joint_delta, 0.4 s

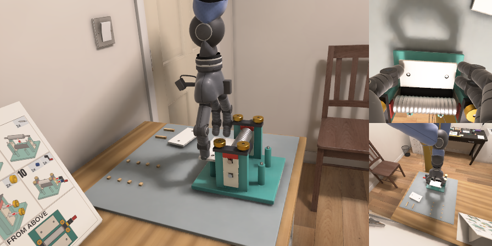R joints 105 24 -115 101 -69 10 -81, 757 -65 98, -1 0 -100, -38 -93 0, 100, tips 0 -62 177, 15 60 178, -15 60 178. Torso joints 716. Camera 778 612 429, 7 -92 -38, -100 -4 -8

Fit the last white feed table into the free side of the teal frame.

R510535496496493504483499t500501500i500499500m500499500
